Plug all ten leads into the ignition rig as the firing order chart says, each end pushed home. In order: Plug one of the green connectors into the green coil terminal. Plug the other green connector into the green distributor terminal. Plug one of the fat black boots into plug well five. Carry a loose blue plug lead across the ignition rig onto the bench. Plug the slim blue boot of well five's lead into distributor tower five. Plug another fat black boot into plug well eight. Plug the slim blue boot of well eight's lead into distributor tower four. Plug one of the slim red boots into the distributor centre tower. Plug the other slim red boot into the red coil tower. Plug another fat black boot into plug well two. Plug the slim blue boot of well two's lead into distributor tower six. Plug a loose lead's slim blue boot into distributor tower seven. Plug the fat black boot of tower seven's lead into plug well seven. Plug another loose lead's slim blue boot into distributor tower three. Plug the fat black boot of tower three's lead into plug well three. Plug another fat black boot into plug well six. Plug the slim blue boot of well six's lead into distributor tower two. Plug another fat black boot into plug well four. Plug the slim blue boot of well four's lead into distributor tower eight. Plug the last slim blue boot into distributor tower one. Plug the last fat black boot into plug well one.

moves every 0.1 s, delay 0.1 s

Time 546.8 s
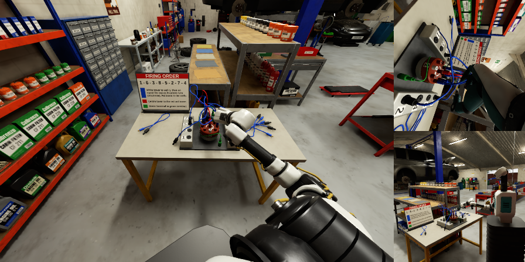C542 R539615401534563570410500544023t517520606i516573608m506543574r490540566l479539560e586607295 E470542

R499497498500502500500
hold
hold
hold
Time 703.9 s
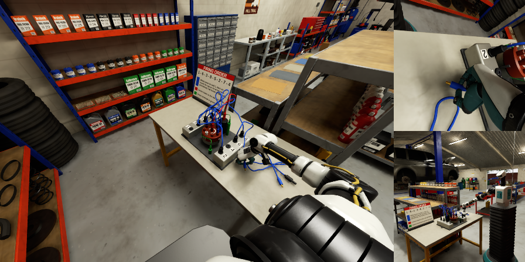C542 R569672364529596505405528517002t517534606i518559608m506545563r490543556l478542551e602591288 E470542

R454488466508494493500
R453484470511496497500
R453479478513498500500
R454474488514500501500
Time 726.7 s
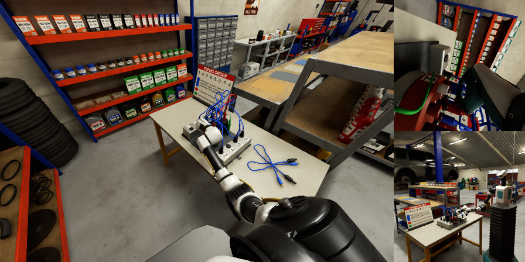C542 R517641423535545582409495542002t515534605i518559609m506545563r490543556l478542551e541625299 E470542

R500501500497499496500
R499498500497500496500
R499497500
hold
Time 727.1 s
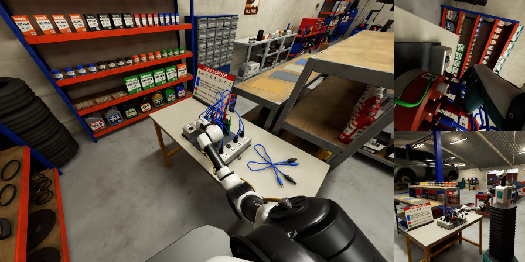C542 R517641422536547580409500541003t517534606i518559609m506545563r490543556l478542551e541625299 E470542

hold
R500496499
R500495499500500500500t503518489i504481487
R500496499t500507497i501493497
R500498499t500499500i500501500
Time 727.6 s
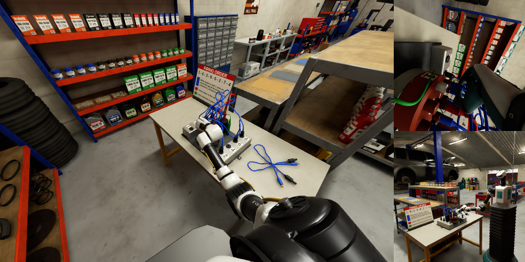C542 R517641422536548580409500541003t517534606i518559609m506545563r490543556l478542551e541625298 E470542

Rt499496501i500503500
Rt499494501i500505500
Rt499490499i499510498m500499505r500498504l500500503
R499497498t500493499m500500506r500499503l500499503
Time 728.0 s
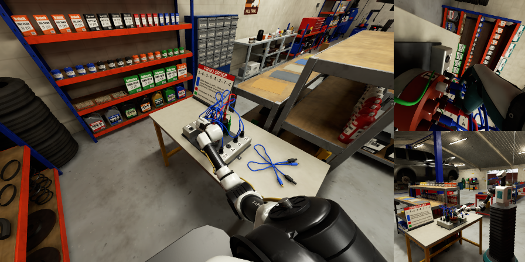C542 R517641422536547580409500541010t517529607i518563609m506545563r490543556l478542551e541625298 E470542

R496492491t500498500i499504499m500501507r500498507l501498506
R492485482m500500506
R489477473m500499505r500499503l500500503
R486470468i500499500r500500502l500500502
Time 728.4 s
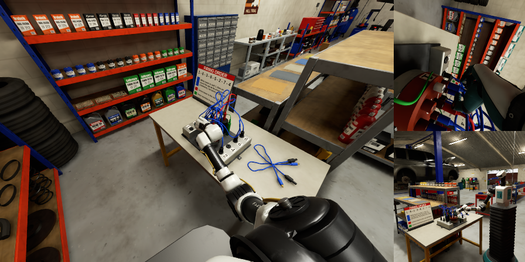C542 R515637417536547580409500541017t517525607i517569608m506544572r490541563l479540557e541627294 E470542

R485467466m500500502r500500502l500500502
R486467468
R489474474r500500502
R493480482
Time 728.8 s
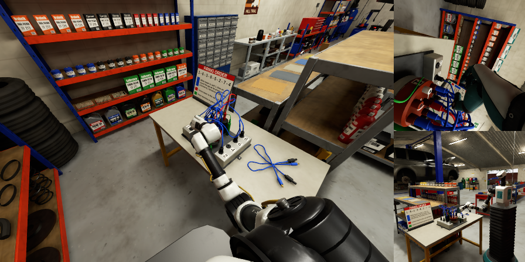C542 R509625405536547580409500541015t517525607i517569608m506544574r490541565l478540559e537630289 E470542

R496489490r500499501
hold
hold
hold
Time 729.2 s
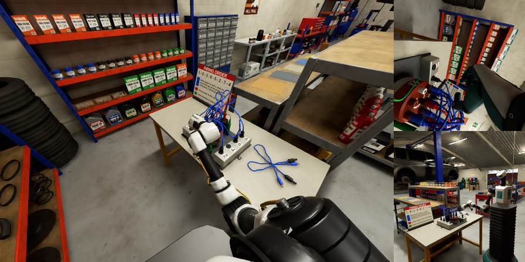C542 R508621402536547580409500541016t516525607i517569608m506544574r490540566l478540559e536630288 E470542

R505492499500501501500t500496500i500503500
R512486497499503501500
R524483495497506502500
R534484494496509502500
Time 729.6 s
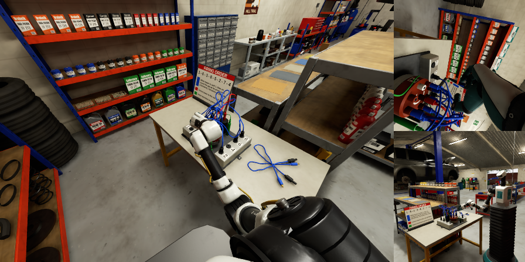C542 R513618401539550578411500545020t516522607i517572608m506544574r490540566l478540559e541629290 E470542

R540486495496511502500
R540489496496512502500
R532494497497510502500
R522498499498508501500
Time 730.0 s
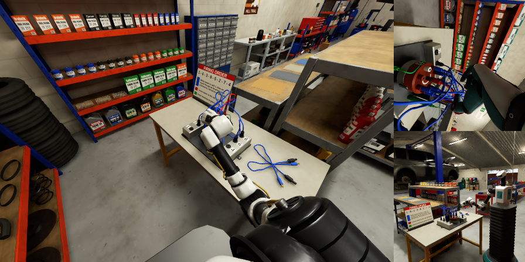C542 R529614399548555569418499558021t516522607i517572608m506544574r490540566l478540559e555625292 E470542

R511499499
R503499499
hold
hold
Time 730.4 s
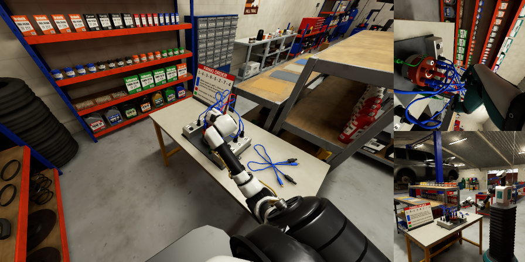C542 R532614399550556566420500561021t516522607i517572608m506544574r490540566l478540559e557625293 E470542

hold
Rt500500501i499501502
Rt501495508i498508510
Rt502483516i497520516
Rt499472515i499527513
Rt500473508i501521506
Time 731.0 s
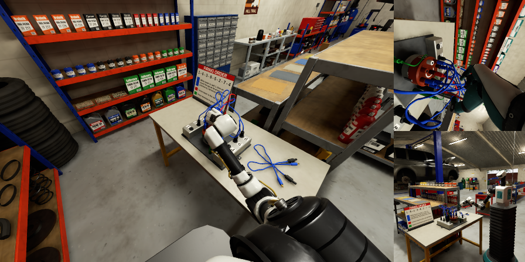C542 R532614399550556566420500561047t518506622i514592624m506544574r490540566l478540559e557625293 E470542

Rt498482501
Ri501506499
Rt498497499
hold
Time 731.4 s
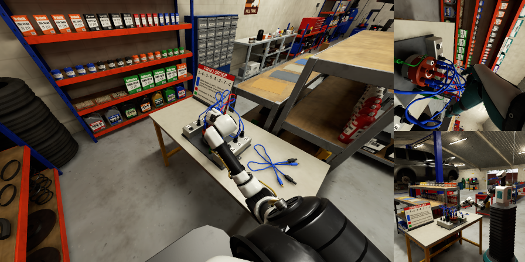C542 R532614399550556566420500561071t516488623i515605624m506544574r490540566l478540559e557625293 E470542

hold
hold
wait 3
B498499501
B494495502
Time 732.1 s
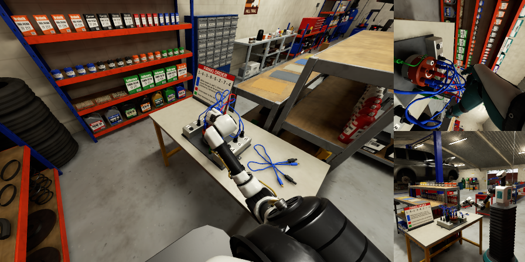C542 R532614399550556566420500561072t515488623i515606624m506544574r490540566l478540559e558625292 E470542

B487491503
B481486505
B475482506
B470479507
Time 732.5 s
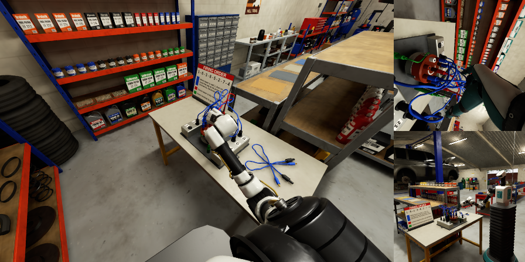C542 R533614399550555566420500561072t515488623i515606624m506544574r490540566l478540559e560624292 E470542

B466476508
B464474509
B463473510
B463473510
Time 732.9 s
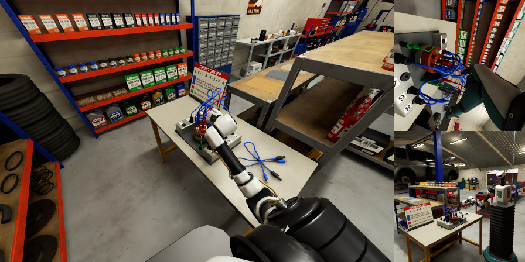C542 R532614399550556566420500561072t515488623i515606624m506544574r490540566l478540559e557625293 E470542

B464474509
B466475508
B469477508
B473481507
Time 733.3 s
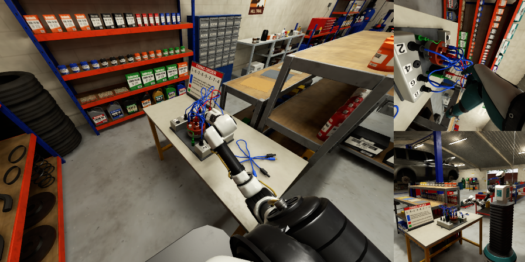C542 R532614399550556566420500561072t515488623i515606624m506544574r490540566l478540559e557625293 E470542

B478485505
B485489504
B491494502
hold
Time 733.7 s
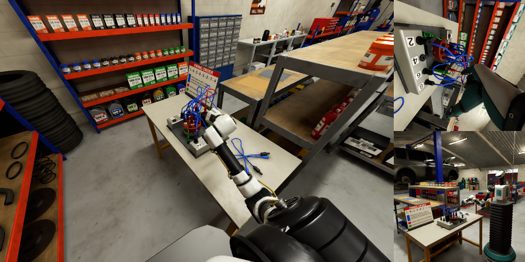C542 R531614399550556566420499561072t515488623i515606624m506544574r490540566l478540559e555625293 E470542

hold
hold
hold
hold
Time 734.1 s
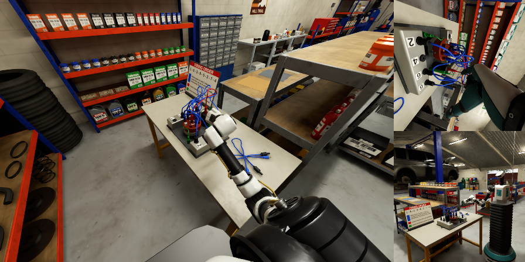C542 R532614399550555566420500561072t515488623i515606624m506544574r490540566l478540559e558625293 E470542

hold
hold
hold
hold
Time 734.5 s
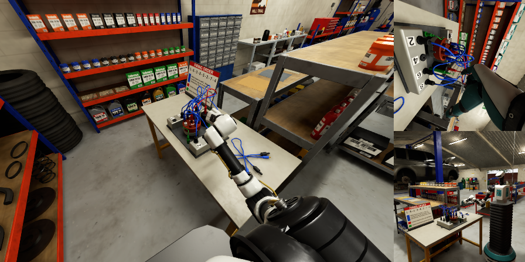C542 R532614399550556566420500561072t515488623i515606624m506544574r490540566l478540559e557625293 E470542

hold
hold
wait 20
R501498499t500502501i499498501
R510495498500503501500t500518502i499482502
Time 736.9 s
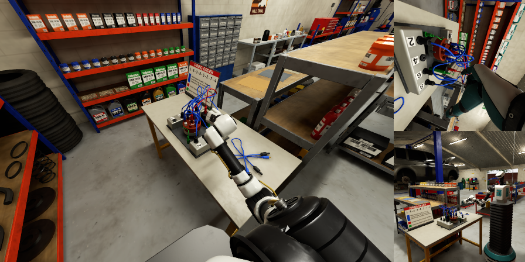C542 R532614399550556566420500561072t515488623i515606624m506544574r490540566l478540559e558625293 E470542

R521494497499506502500t500517502i500483502
R536500496498510504500
R546508496497513505500t500508499i500492499
R551516496497515505500t500510500i500490500
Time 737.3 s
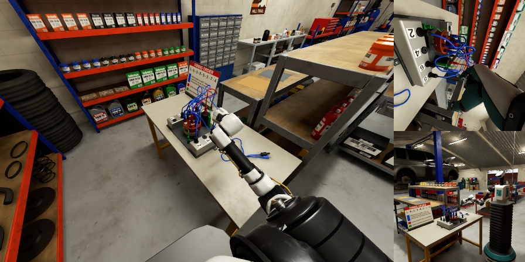C542 R546615397555560558429498570045t515506625i515587626m506544574r490540566l478540559e574618292 E470542

R550520497497515504500t500512500i500489500
R547525498496515504500t500511500i500488500
R544529498496514504500t500509500i500495500
R543532498497514504500t500501500i500495500
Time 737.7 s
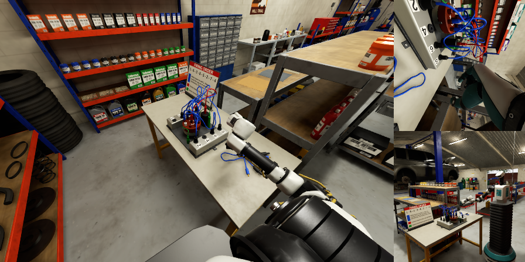C542 R565626396562566543445498583025t515519625i515574626m506544574r490540566l478540559e591606289 E470542

R542533498497513504500t500502500
R542534497497512504500t500502499i500495499
R542534496497511503500t501511498i501488498m500500498r500501498l501500498
R543534494497511504500t500502500i499500500m500499500r500501500l500499500
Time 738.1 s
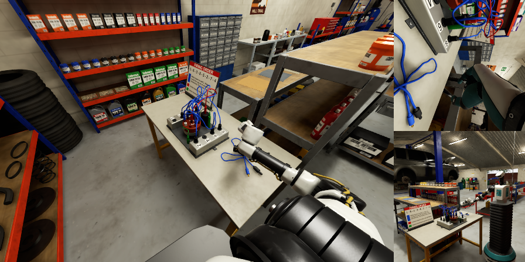C542 R583641394564571529460499592018t515523624i515569625m506544574r490540566l479540559e597600286 E470542

R542533494498511504500i500503500m500500501
R540535494498511504500i499506501m500500501r500500501
R536536495498509504500t500498500
R526533497499506503500
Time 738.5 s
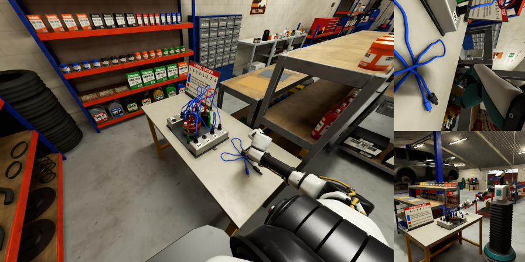C542 R600656391563576517474500597020t515522625i515572625m506544574r490541566l478539559e597601284 E470542

R513524498
R503513499500501500500
hold
hold
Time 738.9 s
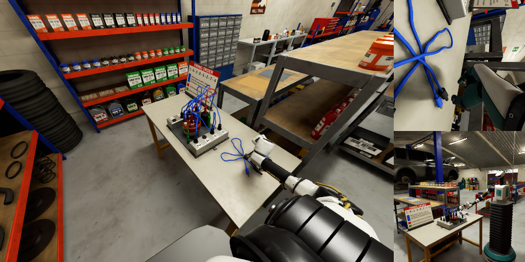C542 R604663390562577515477500597020t515522624i515572626m506543574r490541566l478539559e594606283 E470542

hold
R502505501500503498500
R504512503500506497500
R506517503500507497500
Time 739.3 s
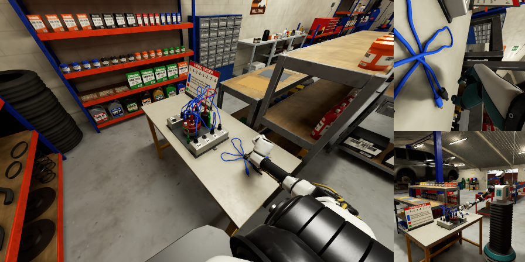C542 R605666391564575512481500598020t515522624i515572626m506543574r490541566l478539559e590609285 E470542

R507517504500506497500
R508519503500504498500
R506518504
R504514503
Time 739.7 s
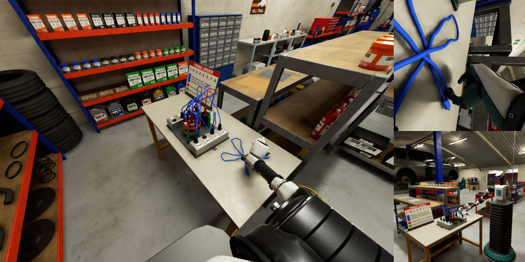C542 R608674392567574508487501599021t515522624i515572626m506543574r490541566l478539559e582615288 E470542

R500510503
R499505502
hold
hold
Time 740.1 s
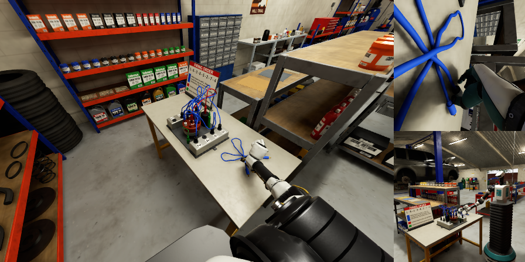C542 R609677394567574508487501599021t515522624i515572626m506543574r490541566l478539559e578616289 E470542

Rt500505500i500494500
hold
R499498499t500505500i500494500
Rt500504500i500494500
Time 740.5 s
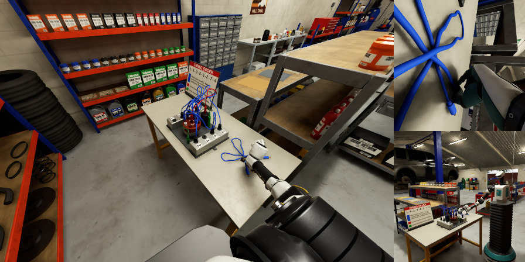C542 R609677394567574508487501599013t515526624i515566626m506543574r490541566l478539559e579616289 E470542

Rt500504500i501494500
Rt500504500i501494500
Rt500507498i501491497
Rt502524491i504475489m500500497r500500498l501501498
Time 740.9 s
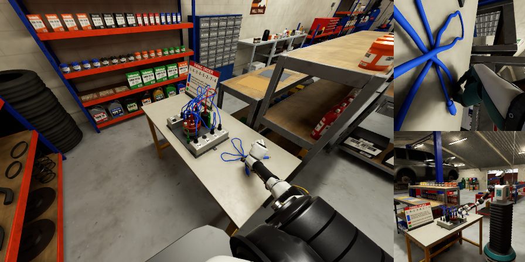C542 R609677394567574508487501599009t515528625i515563626m506543574r490541566l478539559e579616289 E470542

Rt505538482i508462479r500500497
Rt504535485i507468484m500500497l501501497
Rt503526490i505475489m500500497r500500497
Rt502519494i504481493m500500497r500500497l501500498
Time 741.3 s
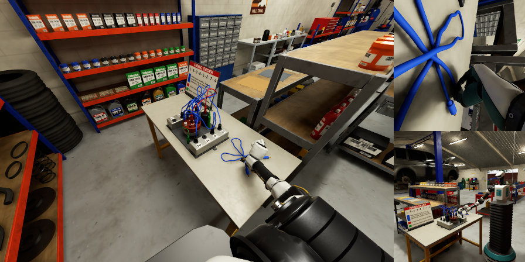C542 R609677394567574508487501599007t515530624i515561625m506544571r490541563l479540556e579616289 E470542

Rm500500497l500500498
Rm500500497r500500497l500500498
Rt502523491i502476489m500500497l500500498
Rt503528489i503472487m500500497r500501497l500501498
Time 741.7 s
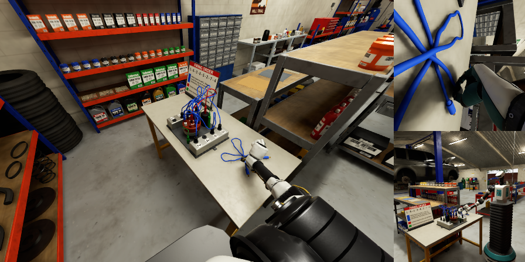C542 R609676394567573509487500599007t515530624i520561626m506544567r490540560l479540554e579616290 E470542

Rt504532486i501468483m500500497r500501497l500501498
Rt508535483i500465480
Rt509534484i505466482m500501498r499501498l500501498
Rt508528489i504473488m500501498
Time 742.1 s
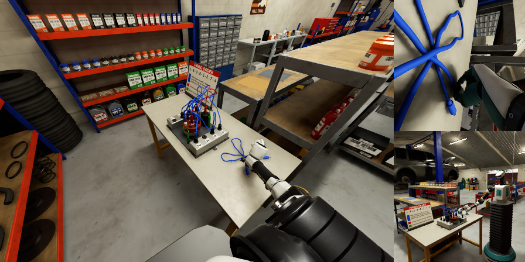C542 R609677394567574509487501599006t515531624i516561625m506544564r490541557l478541552e579616289 E470542

Rt505520493i503480492
Rt503518494i503481493r500502499
hold
hold
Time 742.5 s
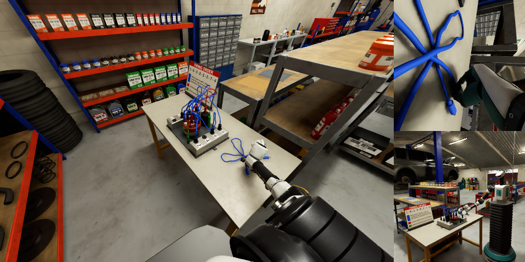C542 R609677394567574508487501599007t516530624i515561625m507545562r490543556l478542551e579616289 E470542

R497487499
R495473499
R491457498t502521492i504479491
R487448496500501499500t501519494i504481493
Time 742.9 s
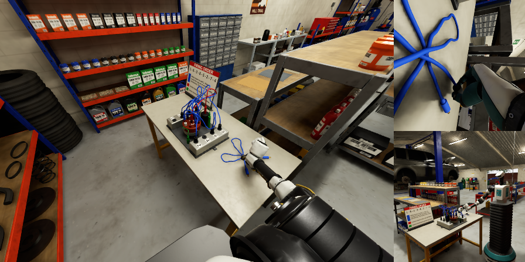C542 R607668393567574509487500599007t517530624i515561625m507545562r490544555l478542550e584613287 E470542

R481445495501501496500t501521493i504479492
R477445494501501492500t501526490i504474488
R475447493501501489500t502530487i504470485
R474447493501501488500t503533485i505467482
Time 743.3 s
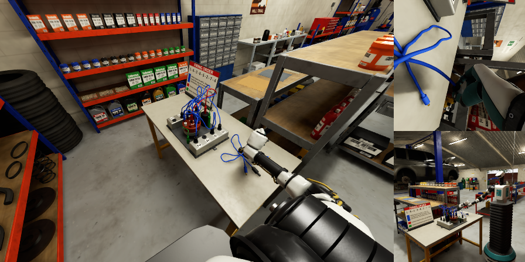C542 R599646391574567509488500599007t516530624i516561625m506545562r490544555l478542550e591607287 E470542

R474448493501501488500t505537482i507464479
R474448492501502489500t505540479i509461476
R475448492501502489500
R477446492501501490500
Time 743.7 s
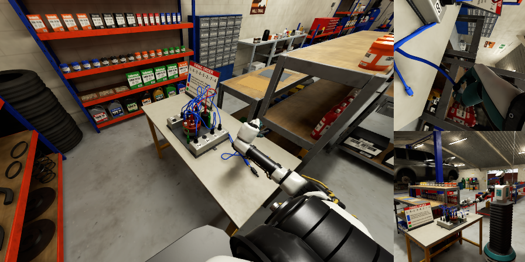C542 R589625388583554509489500599006t517531623i515561625m507545562r490544555l478542550e587609290 E470542

R479446491501501490500i509460476
R481446491501501491500
R481446491501501492500
R483446492501501493500
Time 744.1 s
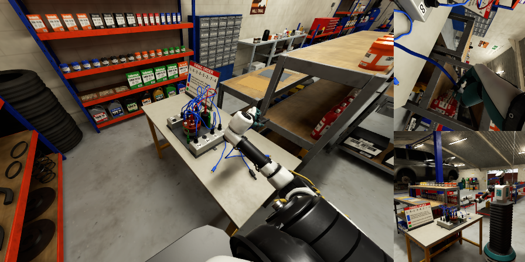C542 R582604385590544509490500599006t517532623i515561625m507545562r490544555l478542550e580611296 E470542

R483445491501501493500t503535483i508463479
R485445491500501494500t502529488i506468485
R485444491500501494500t501521492i505476489m500501499r500500499l500501499
R486445491501501494500t500517494i503480492
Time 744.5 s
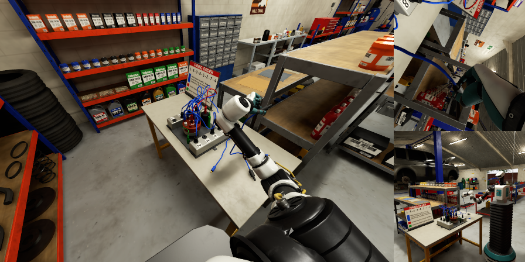C542 R576581382593536508491501600007t517531623i515561625m507545562r490544555l478542550e567612306 E470542

R486444490501501494500
R488444490501501495500t501520493i504478491m500500501l500500501
R488443490500501495500t501525491i505474489r500500501
R488444490500501495500t502529488i506470486
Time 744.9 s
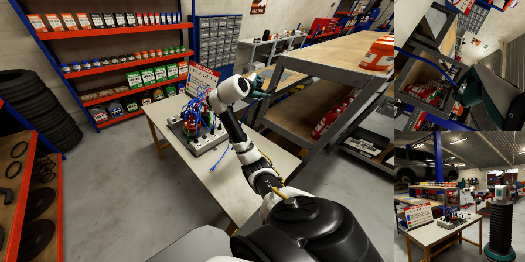C542 R571559378595529507492500600008t516530623i515561625m507546562r490543555l478542550e551607318 E470542

R488444490500501494500t503533485i507467482
R488444490501501494500t504537482i508463479
R488444489501500494500t504540479i509460476
R489446489501500495500
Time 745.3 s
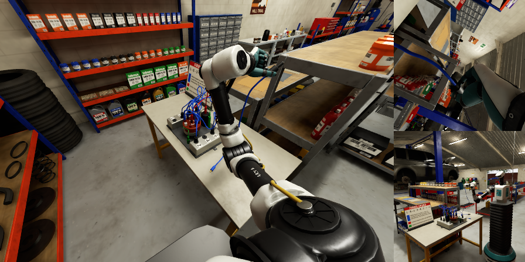C542 R567537375597522507493501600007t516531623i516561625m507545562r490543556l478542551e534595328 E470542

R491455491501500496500
R494467493500501497500t504539480i509460475
R497483496
R499493498
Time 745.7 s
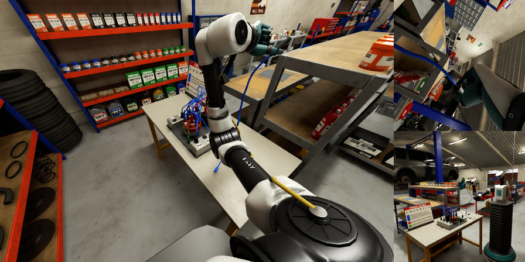C542 R564523373598518506494501600006t516532623i516561625m507546562r490543556l478542551e525585332 E470542

hold
hold
hold
hold
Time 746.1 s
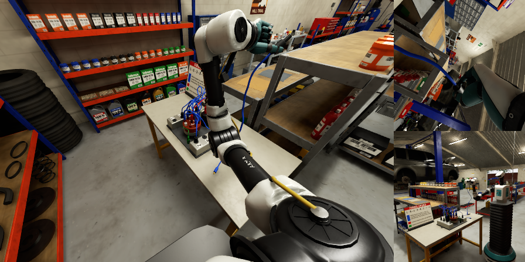C542 R564523373598518506494501600006t516532623i516561625m507546562r490543556l478542551e524585332 E470542

R499498497
hold
R500498497
hold
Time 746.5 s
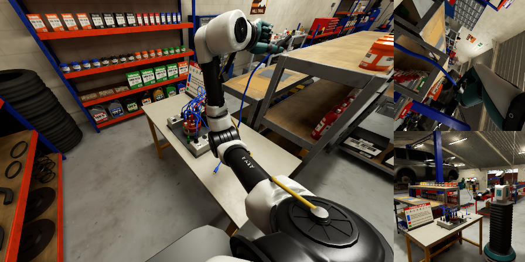C542 R564523373598518506494501600006t516532623i516561625m507546562r490543556l478542551e524585332 E470542

hold
hold
hold
hold
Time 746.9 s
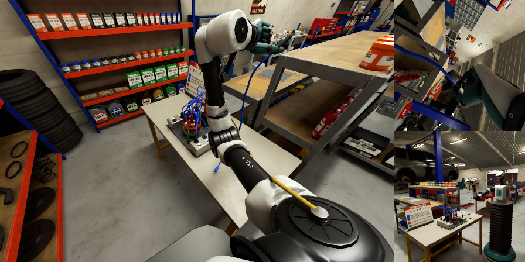C542 R564523372598518506494501600006t516532623i516561625m507546562r490543556l478542551e524585332 E470542

hold
hold
hold
hold
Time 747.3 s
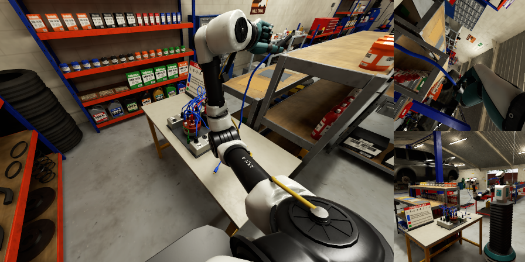C542 R564523372598518506494501600006t516532623i516561625m507546562r490543556l478542551e524585332 E470542

hold
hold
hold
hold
